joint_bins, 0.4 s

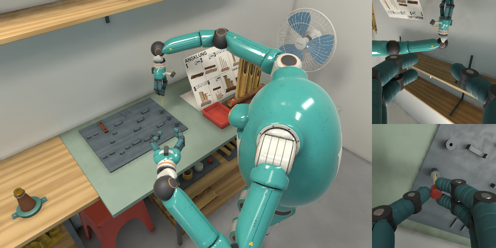R joints 102 45 -98 54 -64 79 116, 603 -217 147, -2 7 -100, 2 100 7, 5, tips 0 -12 145, 12 10 146, -12 10 147. L joints 7 45 19 126 119 -58 -136, 375 202 292, 38 -93 -1, 93 38 0, 40, tips 0 29 145, 12 -28 147, -12 -28 147. Torso joints 482. Base. Camera 48 835 961, 28 -70 -66, -93 -36 -2

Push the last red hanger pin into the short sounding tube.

137 163 138 153 153 147 154 0 128 129 128 128 128 128 128 127 128 128 128 128 128 128 128 128 82 128 128 128 128 128 128 128 128 128 128 128 128 128
